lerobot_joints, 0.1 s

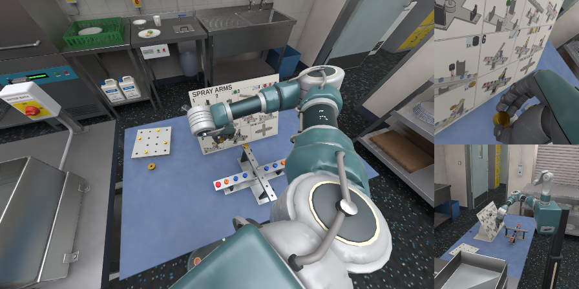R joints 86 61 -104 127 -123 109 -36, 421 -280 151, 0 0 -100, 21 -98 0, 16, tips 14 30 124, 24 60 126, 6 61 125, -10 43 56, -22 42 51. Torso joints 797. Base. Head -35 54. Camera 120 -52 647, 47 -33 -82, -57 -82 0
{"j1.pos": 86.4, "j2.pos": 61.2, "j3.pos": -103.6, "j4.pos": 127.2, "j5.pos": -123.1, "j6.pos": 108.8, "j7.pos": -35.8, "grip.pos": 17, "thumb_x.pos": 14.0, "thumb_y.pos": 29.7, "thumb_z.pos": 124.2, "index_x.pos": 23.7, "index_y.pos": 60.3, "index_z.pos": 125.9, "middle_x.pos": 5.6, "middle_y.pos": 61.2, "middle_z.pos": 125.3, "ring_x.pos": -10.3, "ring_y.pos": 42.5, "ring_z.pos": 55.6, "little_x.pos": -21.8, "little_y.pos": 41.6, "little_z.pos": 50.9, "t1.pos": 796.9, "forward.pos": 0.0, "left.pos": 0.0, "turn_left.pos": 0.0, "pan.pos": -34.8, "tilt.pos": 54.4}

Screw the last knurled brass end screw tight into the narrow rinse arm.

{"j1.pos": 86.4, "j2.pos": 61.1, "j3.pos": -103.6, "j4.pos": 127.2, "j5.pos": -123.1, "j6.pos": 108.9, "j7.pos": -35.7, "grip.pos": 1, "thumb_x.pos": 14.7, "thumb_y.pos": 40.7, "thumb_z.pos": 121.3, "index_x.pos": 22.4, "index_y.pos": 53.1, "index_z.pos": 123.7, "middle_x.pos": 5.5, "middle_y.pos": 56.4, "middle_z.pos": 123.4, "ring_x.pos": -10.4, "ring_y.pos": 42.8, "ring_z.pos": 55.2, "little_x.pos": -21.4, "little_y.pos": 41.6, "little_z.pos": 50.9, "t1.pos": 796.9, "forward.pos": -28.8, "left.pos": 37.0, "turn_left.pos": -5.4, "pan.pos": -34.7, "tilt.pos": 54.4}
